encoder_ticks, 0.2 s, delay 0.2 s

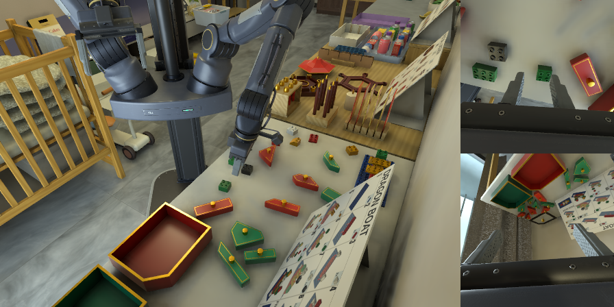R joints -13 13 27 100 -49 51 45, 494 -53 437, 63 12 -77, -19 98 0, 110. L joints 28 49 30 96 -43 52 -90, 475 218 91, -8 -18 -98, 91 -42 0, 39. Torso joints 543. Base. Camera 1154 158 692, -78 4 -63, 8 100 -3
1900,2194,2351,3184,1496,2634,2563,110,2372,2607,2385,3138,1560,2638,1019,39,543,0,0,2048

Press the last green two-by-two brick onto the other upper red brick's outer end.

1900,2194,2350,3186,1495,2632,2564,110,2329,2637,2394,3129,1549,2642,1033,39,544,0,0,2048
